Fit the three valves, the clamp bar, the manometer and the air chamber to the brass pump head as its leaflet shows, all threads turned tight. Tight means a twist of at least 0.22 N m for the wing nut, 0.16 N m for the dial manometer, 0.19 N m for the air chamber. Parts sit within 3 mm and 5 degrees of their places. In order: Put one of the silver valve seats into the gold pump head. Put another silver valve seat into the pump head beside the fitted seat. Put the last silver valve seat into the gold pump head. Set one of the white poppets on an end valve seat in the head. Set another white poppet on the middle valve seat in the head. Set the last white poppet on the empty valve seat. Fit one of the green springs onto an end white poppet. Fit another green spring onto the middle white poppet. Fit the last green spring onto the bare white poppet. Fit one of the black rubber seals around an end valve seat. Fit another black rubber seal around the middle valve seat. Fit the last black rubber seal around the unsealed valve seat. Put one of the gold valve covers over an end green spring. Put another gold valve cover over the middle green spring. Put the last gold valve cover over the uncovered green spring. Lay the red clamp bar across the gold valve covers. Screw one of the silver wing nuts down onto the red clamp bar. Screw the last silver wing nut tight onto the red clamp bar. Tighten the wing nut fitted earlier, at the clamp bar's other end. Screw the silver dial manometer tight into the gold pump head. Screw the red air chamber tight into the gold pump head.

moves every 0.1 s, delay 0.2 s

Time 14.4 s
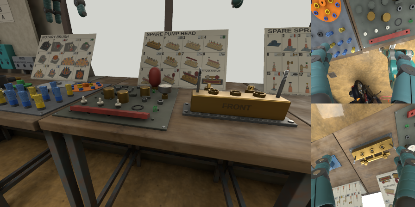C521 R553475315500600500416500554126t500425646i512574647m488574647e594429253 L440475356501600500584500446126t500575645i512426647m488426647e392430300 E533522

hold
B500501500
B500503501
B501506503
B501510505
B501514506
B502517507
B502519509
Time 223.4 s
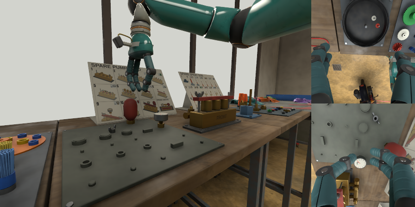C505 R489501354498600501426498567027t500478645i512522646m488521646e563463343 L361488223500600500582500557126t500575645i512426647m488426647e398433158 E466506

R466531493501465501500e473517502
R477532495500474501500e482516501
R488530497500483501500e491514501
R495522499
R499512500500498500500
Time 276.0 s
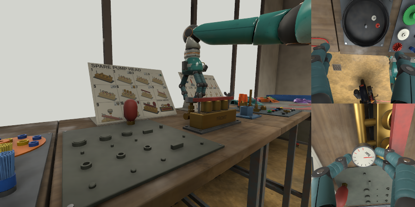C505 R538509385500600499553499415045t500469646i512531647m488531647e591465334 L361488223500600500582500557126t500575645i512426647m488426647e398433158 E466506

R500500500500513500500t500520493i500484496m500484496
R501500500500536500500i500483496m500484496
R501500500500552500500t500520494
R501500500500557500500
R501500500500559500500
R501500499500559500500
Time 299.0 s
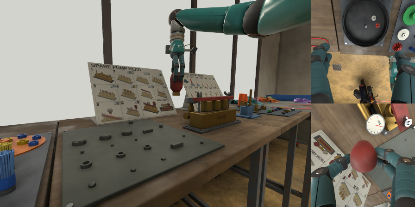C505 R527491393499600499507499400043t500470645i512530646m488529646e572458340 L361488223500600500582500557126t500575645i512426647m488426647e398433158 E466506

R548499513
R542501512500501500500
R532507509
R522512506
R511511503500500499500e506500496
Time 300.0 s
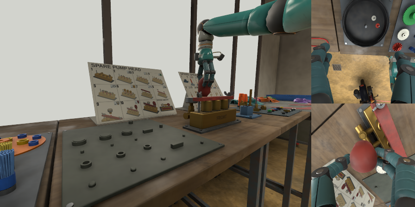C505 R556496402499600499507499400043t500470645i512530646m488529646e584458336 L361488223500600500582500557126t500575645i512426647m488426647e398433158 E466506

R502500500
R504500500
R506500500
R506500500
R506501500
R505501500
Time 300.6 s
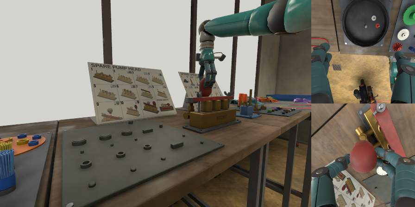C505 R558497402499600499507499400043t500470645i512530646m488529646e585458335 L361488223500600500582500557126t500575645i512426647m488426647e398433158 E466506

R505501500
R505501500
R505502500
R504503500
R504503500
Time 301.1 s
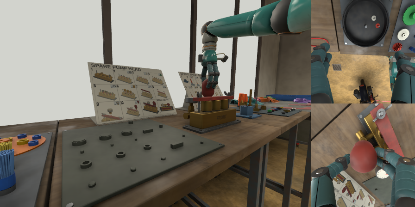C505 R561498402499600499507499400043t500470645i512530646m488529646e586458335 L361488223500600500582500557126t500575645i512426647m488426647e398433158 E466506

R503504500
R502504500
R501504500
R501504499
R500504499
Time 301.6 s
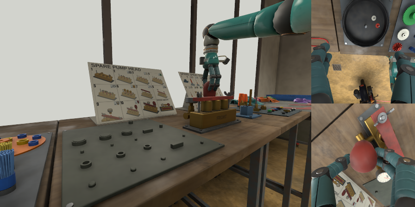C505 R563500402499600499507499400043t500470645i512530646m488529646e588459334 L361488223500600500582500557126t500575645i512426647m488426647e398433158 E466506

R500503500
R499504500
R500504500
R500504500
R500503500
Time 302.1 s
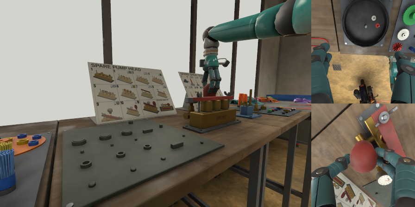C505 R563503402499600499507499400043t500470645i512530646m488529646e588460334 L361488223500600500582500557126t500575645i512426647m488426647e398433158 E466506

R500499500
hold
hold
hold
hold
hold
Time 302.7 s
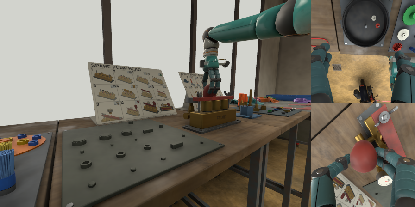C505 R563503402499600499507499400043t500470645i512530647m488530647e589460334 L361488223500600500582500557126t500575645i512426647m488426647e398433158 E466506

R500499501500524500500
R501499501500547500500
R501499500500557500500
R501499500500558500500
R501499500500558500500
R501499499500559500500e502497499
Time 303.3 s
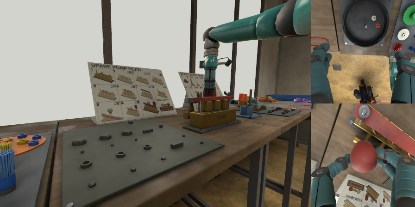C505 R563504402499600499454498411043t500470645i512530647m488530647e589460334 L361488223500600500582500557126t500575645i512426647m488426647e398433158 E466506

R500499499500559500500
R500499499500559500500
R500499499500558501500
R500499499500558501500
R499499499499558500500e501497497
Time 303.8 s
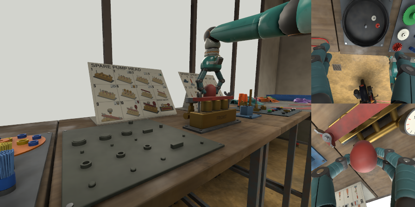C505 R563504402498600500401498488043t500470645i512530647m488529647e590460333 L361488223500600500582500557126t500575645i512426647m488426647e398433158 E466506

R499499499499558500500
R499499499500558500500
R499499499500558500500
R498499499500558500500
R498499499500559500500
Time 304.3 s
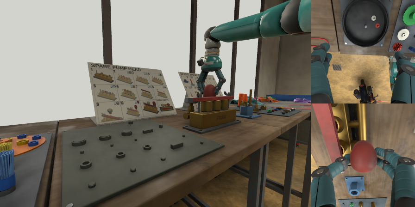C505 R563504401499600501451499587043t500470645i512530647m488529647e591459332 L361488223500600500582500557126t500575645i512426647m488426647e398433158 E466506

R498499500500559500500
R498499500500558500500e498497500
R498499500500558500500
R498499501500558500500
R498499501500558500500
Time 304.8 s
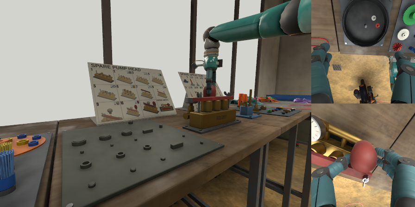C505 R563504401500600501554499584043t500470645i512530647m488529647e590459333 L361488223500600500582500557126t500575645i512426647m488426647e397433158 E466506

R498499501501558500500
R498499501500558500500
R499499502500559500500
R499499502500559500500e497498501
R499499502500554500500
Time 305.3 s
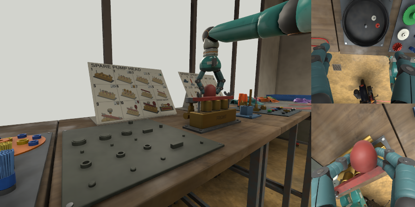C505 R563504401500600500600500493043t500470645i512530647m488530647e589459333 L361488223500600500582500557126t500575645i512426647m488426647e398433158 E466506

R500499501500534500500
R500499501500513500500
hold
hold
R500500501t500516496i500486497m500487497
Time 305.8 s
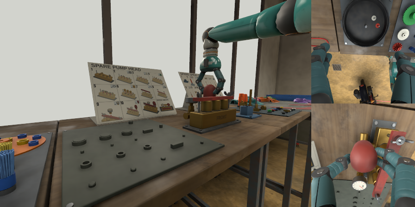C505 R563504402500600499569499428043t500470645i512530647m488530647e589459334 L361488223500600500582500557126t500575645i512426647m488426647e398433158 E466506

Rt500506499i500495499m500496499
Rt500499500i500501500m500501500
Rt500498500i500502500m500502500
Rt500497500i500503500m500503500
hold
Rt500498500
hold
R500500500500496500500
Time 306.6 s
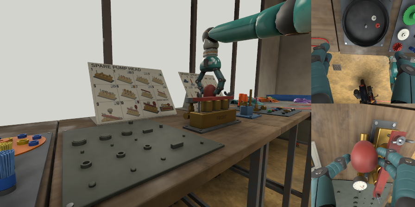C505 R563504402500600499569499428050t500467645i512534647m488534647e589459334 L361488223500600500582500557126t500575645i512426647m488426647e398433158 E466506

R500500499500476500500
R500501499500455500500
R500500499501444500500
R499500500501441500500
R500500499500441500500i500499500e502497498
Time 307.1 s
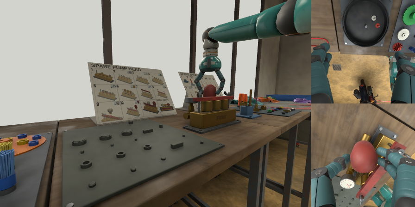C505 R563504402500600499594500465052t500466645i512535647m488534647e589459334 L361488223500600500582500557126t500575645i512426647m488426647e398433158 E466506

R500500499500442500500t500499500
R500499499500442500500
R501500499500441500500
R501500500500441500500
R501500500500441500500m500499500
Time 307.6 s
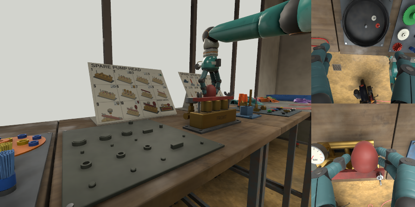C505 R562504401500600501575499566052t500465645i512534647m488534647e590459333 L361488223500600500582500557126t500575645i512426647m488426647e398433158 E466506

R500500500500441500500
R501500500500441500500e501496498
R501500500500441500500
R501500500500442500500
R501500500500442500500
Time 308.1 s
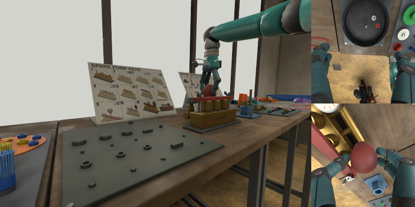C505 R563504401499600501476498597052t500465645i512534647m488534647e591459332 L361488223500600500582500557126t500575645i512426647m488426647e398433158 E466506

R501500501500441500500
R501500501500441500500
R500500501500441500500
R500500501500441500500
R500501501500442500500
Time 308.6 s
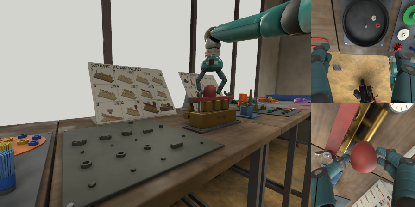C505 R563504401498600500403498524052t500465645i512534647m488534647e591459332 L361488223500600500582500557126t500575645i512426647m488426647e398433158 E466506

R500500501500442500500e497498501
R499500501500441500500
R499499501500441500500
R499500501500441500500
R499500501501441500500
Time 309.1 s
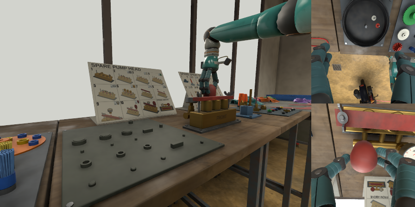C505 R563503402498600499433498426052t500465645i512534647m488534647e589459333 L361488223500600500582500557126t500575645i512426647m488426647e398433158 E466506

R499500500501445500500t500504500i500495500m500495500
R500500500500465500500t500505500
Ri500499500m500499500
R501500500500498500500i500496499m500497499
Rt500511497i500489497m500490497
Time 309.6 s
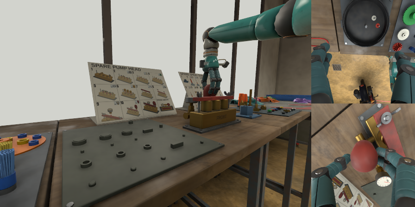C505 R563504402499600499512499401048t500468646i512533647m488532647e588460334 L361488223500600500582500557126t500575645i512426647m488426647e398433158 E466506

Rt500519495i500483496m500483496
R501500500500504500500t500522493i500482495m500482495
R501500501500524500500t500522493i500481496m500482496
R501500500500546500500e501497499
R501500500500557500500m500482496
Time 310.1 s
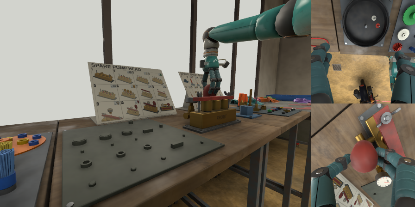C505 R563504402499600499506499400045t500469645i512532646m488531646e589460334 L361488223500600500582500557126t500575645i512426647m488426647e398433158 E466506

R501500500500559500500
R501500499500559500500
R501500499500559500500
R501500498499559500500
R500500498499558500500e502497498
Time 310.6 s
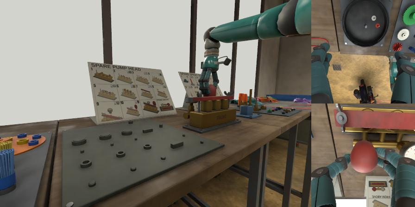C505 R563504402498600500417498444045t500469645i512531647m488531646e590460333 L361488223500600500582500557126t500575645i512426647m488426647e398433158 E466506

R500500498500558500500
R499500498500559500500
R499500498500559500500
R498500498500559500500
R498500498500558500500
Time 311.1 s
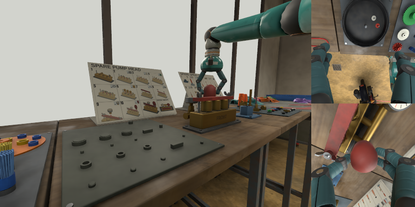C505 R563504402498600501407498537045t500469645i512531647m488531646e591459332 L361488223500600500582500557126t500575645i512426647m488426647e398433158 E466506

R498500499500559501500e500496500
R497500499500559501500
R497500500500558500500
R497500500499559500500
R497500500500559500500
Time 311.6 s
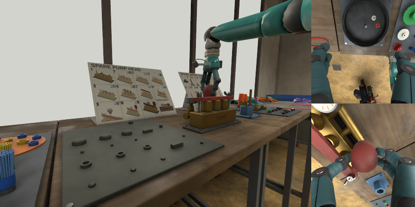C505 R563504401499600502490498599045t500469645i512531647m488531646e592459332 L361488223500600500582500557126t500575645i512426647m488426647e398433158 E466506

R497500501500559500500
R498500501500558501500
R498500502500559501500e497498501
R498500502500559500500
R498500502500559500500
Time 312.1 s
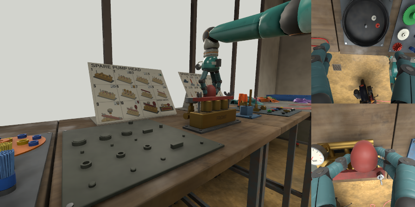C505 R563504401500600501589500546045t500469645i512531647m488531646e590459333 L361488223500600500582500557126t500575645i512426647m488426647e398433158 E466506

R499500502500559500500
R500500502500558500500
R500500502500555500500
R500500502500535500500
hold
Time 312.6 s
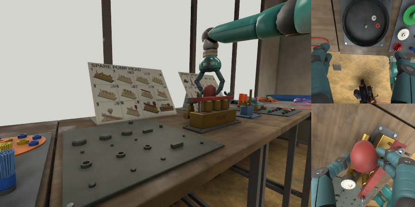C505 R562504402500600499583499444045t500469645i512531647m488531646e589459334 L361488223500600500582500557126t500575645i512426647m488426647e398433158 E466506

hold
R500500501501500500500
hold
hold
Rt500516496i500486497m500486497
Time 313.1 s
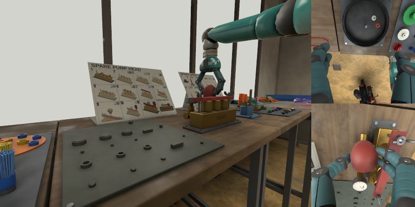C505 R562504402500600499569499428045t500469645i512532647m488531646e589460334 L361488223500600500582500557126t500575645i512426647m488426647e398433158 E466506

Rt500506499i500495499m500495499
Rt500499500i500501500m500501500
Rt500498500i500502500m500502500
Rt500498500i500502500m500502500
hold
R500500500500496500500
R500500500500476500500e501497498
R500500499500454500500
R499500499500443500500
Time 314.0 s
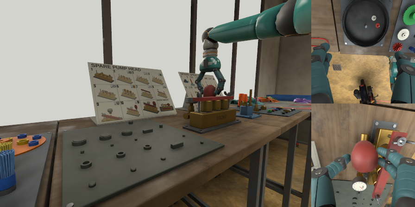C505 R562504402500600499573499432051t500467645i512535647m488534647e589460334 L361488223500600500582500557126t500575645i512426647m488426647e398433158 E466506

R500500499500441500500t500499500i500499500m500499500
R500500499500441500500
R500500499500441500500
R500500499500441500500e502496498
R501500499500441500500
